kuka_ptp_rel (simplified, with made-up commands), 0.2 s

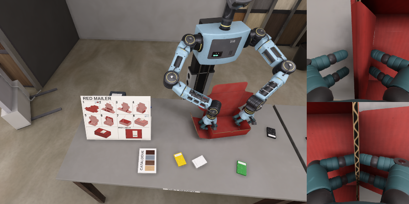R joints 60 39 -86 92 66 -76 147, 460 -160 9, 0 1 -100, -4 -100 -1, 0, tips 19 -6 106, 19 7 106, -19 6 106, -19 -6 106. L joints 69 25 -95 84 71 -76 151, 470 86 21, 0 3 -100, -4 -100 -3, 36, tips 19 28 114, 19 -24 112, -19 -24 112, -19 28 115. Torso joints 787. Base. Camera 1011 -606 986, -65 10 -75, 16 99 -1

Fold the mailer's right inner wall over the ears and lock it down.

R: GRIP(0.2)
L: PTP_REL {A1 0.08, A2 -0.58, A3 -0.33, A4 -0.32, A5 -0.39, A6 -0.66, A7 0.41}
L: GRIP(29.8)
L: SET_thumb({thumb_x 0.0, thumb_y -1.6, thumb_z -1.3})
L: SET_index({index_x 0.0, index_y 1.4, index_z -1.4})
L: SET_middle({middle_x 0.0, middle_y 1.4, middle_z -1.5})
L: SET_ring({ring_x 0.0, ring_y -2.5, ring_z -1.4})
